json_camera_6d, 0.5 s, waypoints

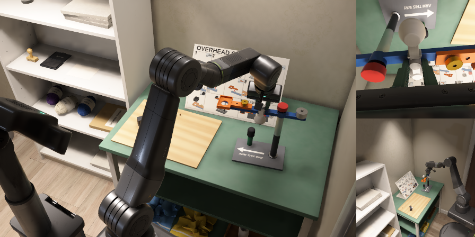R 308 -48 1359, 14 46 88, -96 -16 24, 23. Camera 1143, -3 -74 -67
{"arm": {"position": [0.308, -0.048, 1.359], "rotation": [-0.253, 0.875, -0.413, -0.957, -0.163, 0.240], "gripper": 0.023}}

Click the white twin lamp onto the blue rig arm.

{"arm": {"position": [0.308, -0.046, 1.361], "rotation": [-0.253, 0.864, -0.436, -0.959, -0.164, 0.230], "gripper": 0.000}}
